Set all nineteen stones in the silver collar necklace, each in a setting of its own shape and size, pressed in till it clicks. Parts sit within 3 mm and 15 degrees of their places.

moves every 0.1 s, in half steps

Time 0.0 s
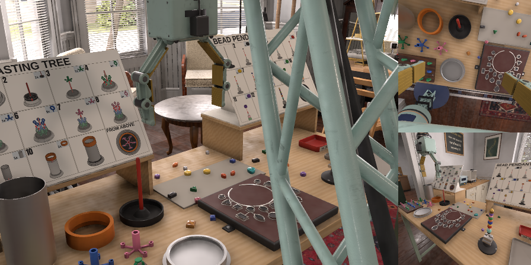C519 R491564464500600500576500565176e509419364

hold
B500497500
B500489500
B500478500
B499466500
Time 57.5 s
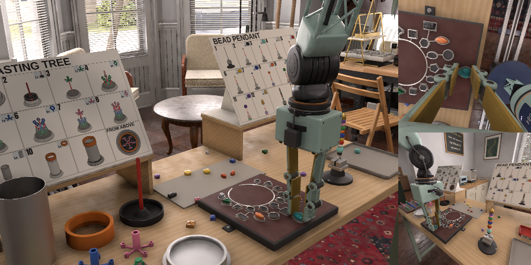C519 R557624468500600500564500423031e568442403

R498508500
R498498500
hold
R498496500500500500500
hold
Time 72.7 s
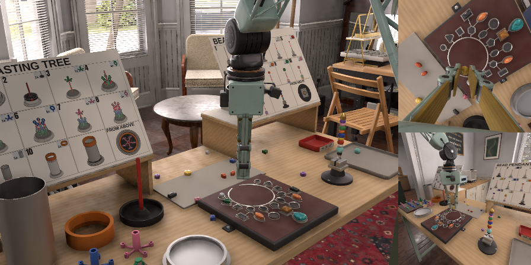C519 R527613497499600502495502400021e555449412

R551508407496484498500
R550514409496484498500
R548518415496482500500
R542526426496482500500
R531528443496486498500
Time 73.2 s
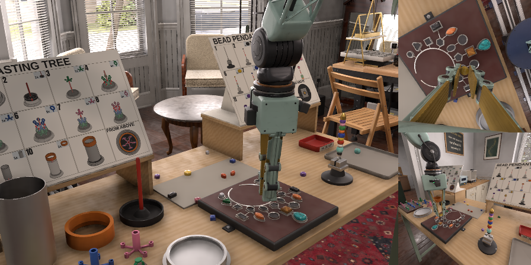C519 R539617474499600502511502401021e561442400

R518524468496490498500
R508518487496492498500
hold
hold
hold
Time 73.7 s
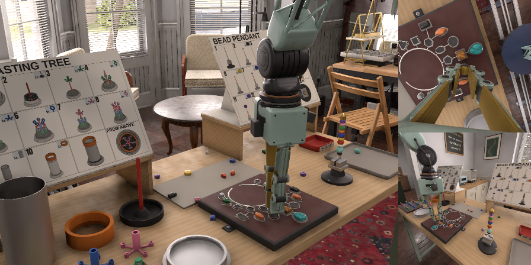C519 R541620470500600500517500401021e561442401

hold
R500506502
R498512502
R498516502
R500512500
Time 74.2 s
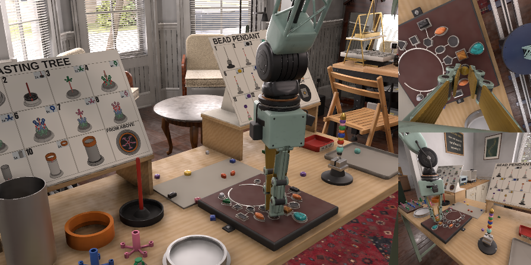C519 R541623470500600500517500401021e561443403

R500510500
R500510500
R500512502
R500512502
R500516502
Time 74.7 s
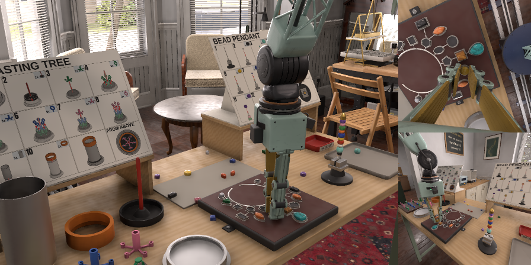C519 R541624470500600500517500401021e560444404

R500516502
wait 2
R500508502
R500498502
hold
R500496502
hold
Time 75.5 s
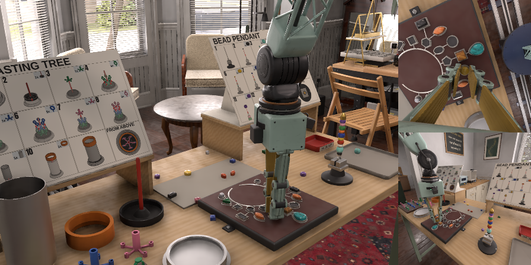C519 R541624470500600500517500401021e560444404

hold
R500500500
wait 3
R500500500500500500510
R500500500500500500505
hold
hold
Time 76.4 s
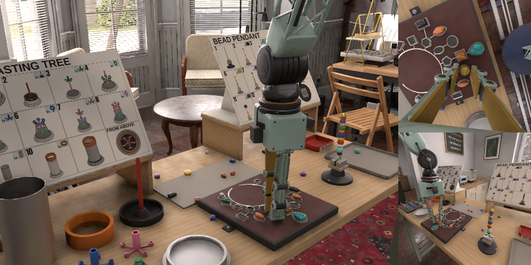C519 R541624470500600500517500401030e560444404

hold
hold
R500494500
R500480502
R491466511
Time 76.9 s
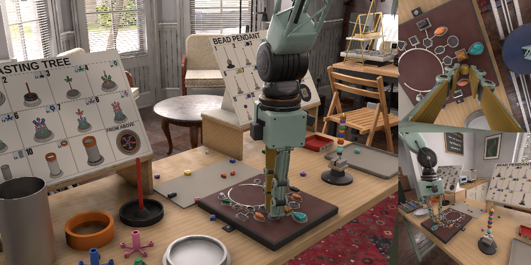C519 R541621470500600500517500401026e561443402

R472456537500498500500
R453458561500496500504
R441466578500492500500
R434480585500490500500
R432490589500490500500
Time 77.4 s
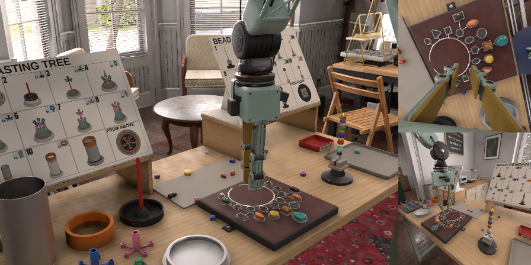C519 R528613488500600499522499402030e556446406

R430494589502490500500
R430496589502490502500
R430500589502490502500
R431504591504490502500
R430506589504490502500
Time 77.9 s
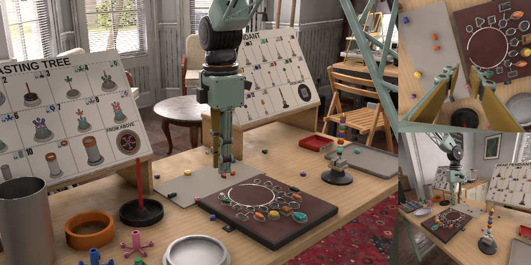C519 R510612510501600498531498405030e546457421

R432508589504492502500
R430512589504492502500
R432516589504490502500
R434522585506490503500
R443528576506490503500
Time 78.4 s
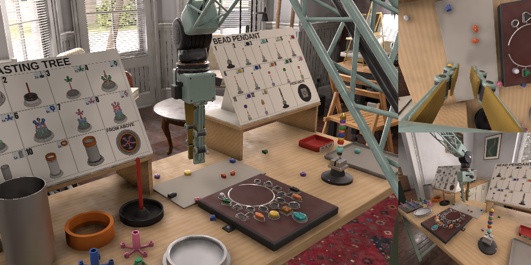C519 R494615533501600498539498408030e535474437

R455530557506492503500
R472530537504494504500
R486524517504496504500
R495512506
hold
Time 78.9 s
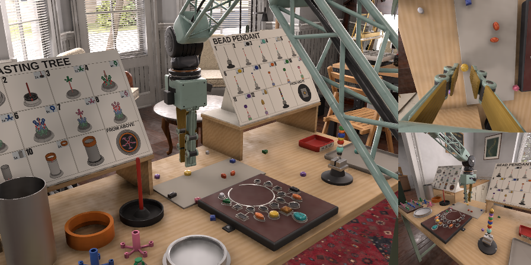C519 R488620539500600499542499409030e531483444

hold
R500500500502500500500
hold
hold
R500514500
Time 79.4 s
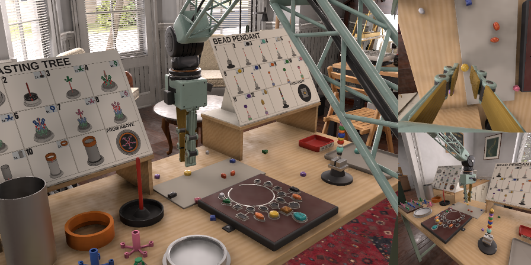C519 R488620539500600500542500409030e531483443

R498528498
R498538498
R498534500
R500522502
R500514500
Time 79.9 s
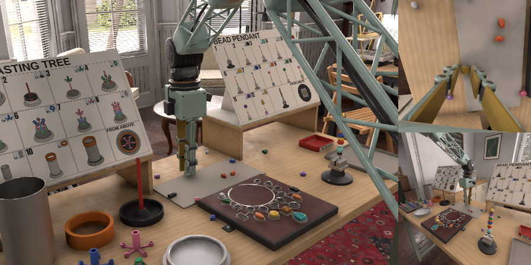C519 R488628539500600500542500409030e530486445

hold
hold
hold
R500500500500498500483
hold
R500500500500500500500
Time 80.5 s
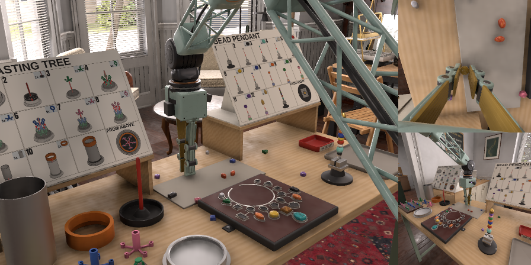C519 R488628539500600500543500410021e530486445

hold
R500498500500500500490
R500488500500500500490
R504474496
R524452481500498500500
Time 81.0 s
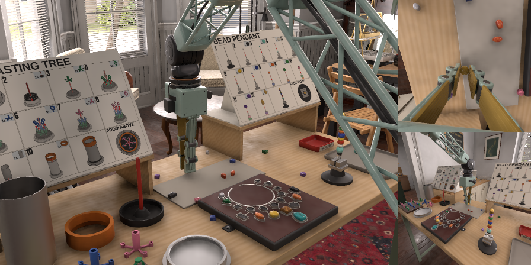C519 R489625538500600500543500410020e530484444

R549436461500496500500
R569438441500494500500
R580458434498492500500
R586476429496492498500
R589482427494492497500
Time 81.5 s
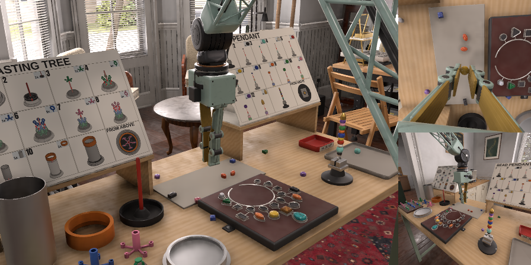C519 R508613523499600502549502413020e542466430

R587486427496492498500
R589492427496492498500
R589496427494492497500
R589500427494492495500
R589504427496492496500
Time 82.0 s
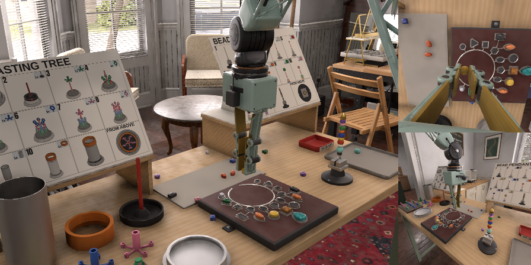C519 R530612504499600501555502416020e555453417

R589506427496492496500
R589512427496490498500
R586516429496490498500
R578522436496492498500
R564528447496494496500
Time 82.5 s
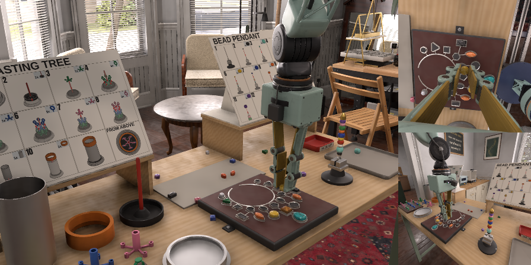C519 R552616486498600501561502421020e567445407

R540530468496494496500
R522524484
R507514495498498498500
hold
hold
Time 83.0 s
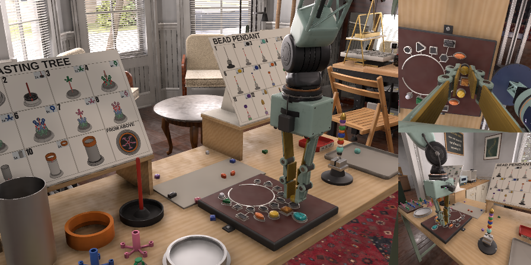C519 R556620482500600500563500423020e569445408

hold
R500508502
R500512502
R500514502
R500512500
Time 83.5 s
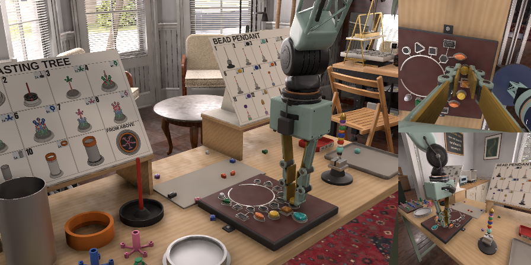C519 R556623483500600500563500423020e568446409

R500512500
R500512500
R500510502
R500514502
R500516502
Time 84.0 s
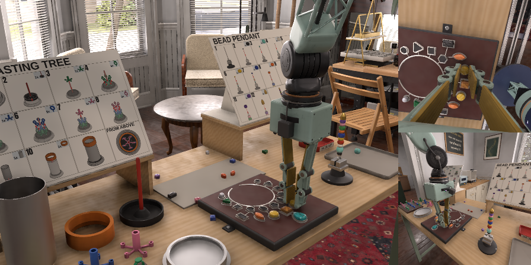C519 R556624482500600500563500423021e568447410

R500520502
hold
R500516502
R500508502
R500498502
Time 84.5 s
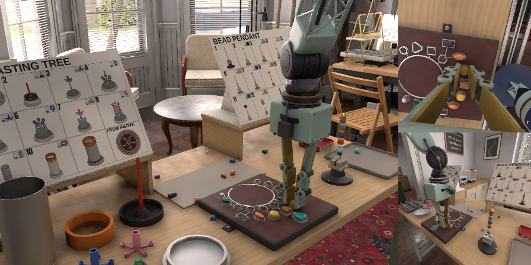C519 R556624482500600500563500423021e568447411

hold
R500496502
hold
hold
R500500500
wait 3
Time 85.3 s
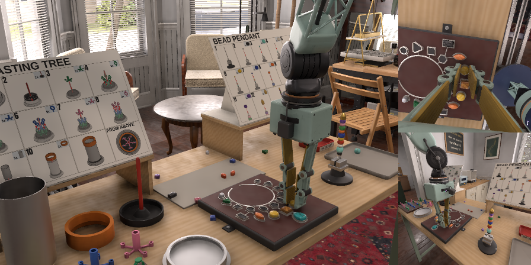C519 R556624482500600500563500423021e568447410

R500500500500500500510
R500500500500500500505
hold
hold
hold
hold
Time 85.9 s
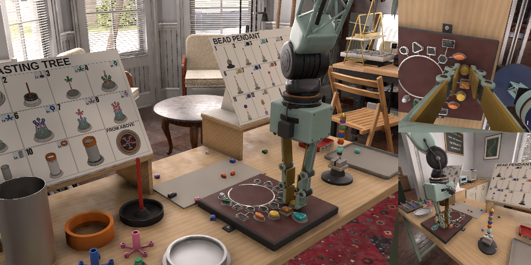C519 R556624482500600500563500422026e568447410

R500494500
R500480502
R492466513500498500500
R475458540500494500500
R458460568500490498495
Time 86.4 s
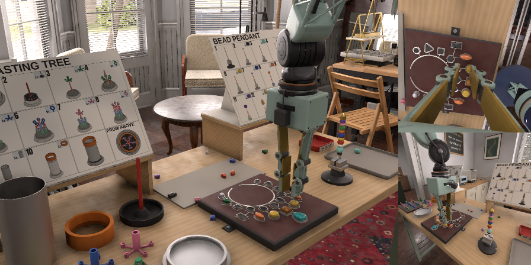C519 R553617487500600500565500424026e568445408

R448472587500486498500
R445484594500484500500
R443494598500482502500
R443498596502482502500
R441504598502482502500
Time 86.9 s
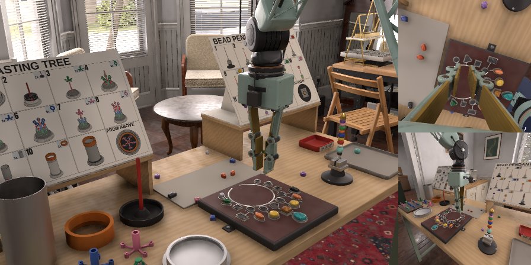C519 R539613511501600499576499435021e560454421

R441508596504482500500
R441514598504482500500
R445518592504484502500
R450524583504484502500
R461528564504484502500
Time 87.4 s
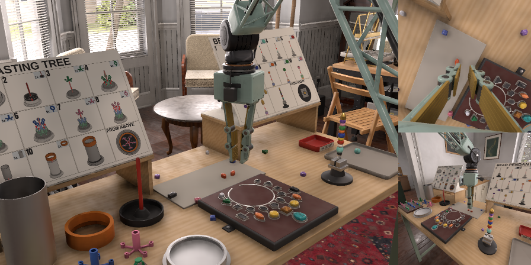C519 R525617534501600498585498447021e552470437

R475528540506488503500
R490524521506492503500
hold
R500504502
hold
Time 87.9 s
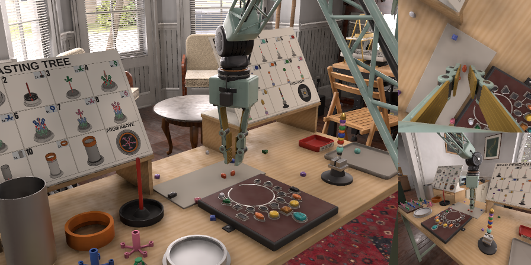C519 R523620538500600500588500452021e549474442

hold
R500514500
R502528502
R502538502
R502534500500502500500
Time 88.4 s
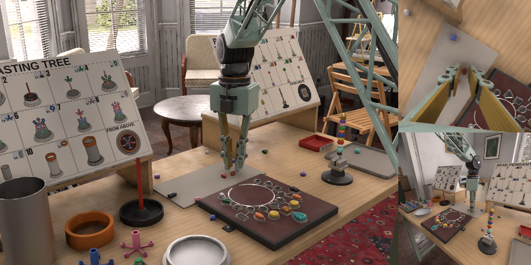C519 R523626538500600500588500452021e549476443

R500522500
R500512502
R500504500
R500500500500500500486
hold
hold
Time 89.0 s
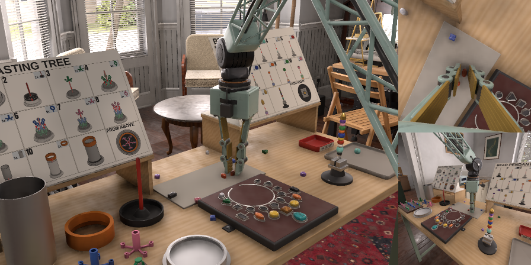C519 R523628538500600500587500451017e549477445

hold
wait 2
R500500500500500500494
R500490500
R501474494500498500500
R505450472500488500500
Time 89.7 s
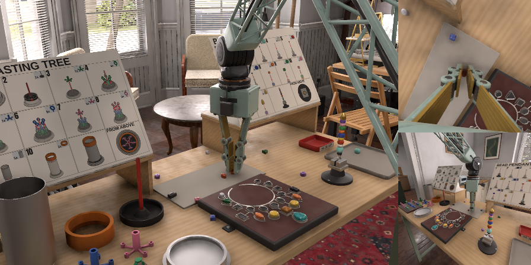C519 R523626538500600500587500451011e549476443

R512438447500476500500
R519444422500462500500
R521462406498450500500
R522478398496444500500
R522486396494444497500
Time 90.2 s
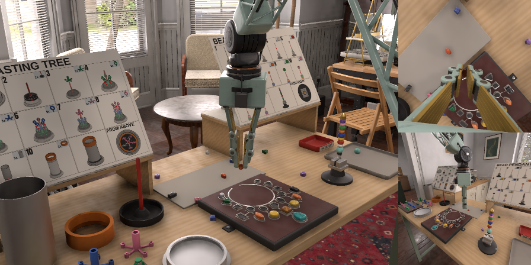C519 R527615518499600503599501485011e554459426

R524494396494444497500
R522500396494444497500
R522506394496444500500
R522512398496444500500
R520518408496446500500
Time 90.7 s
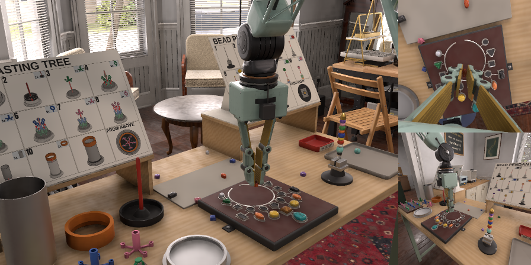C519 R533615491499600502593500536011e557447409

R516524425494448497500
R510526451494458497500
R505524474496472500500
R501514492496486500500
hold
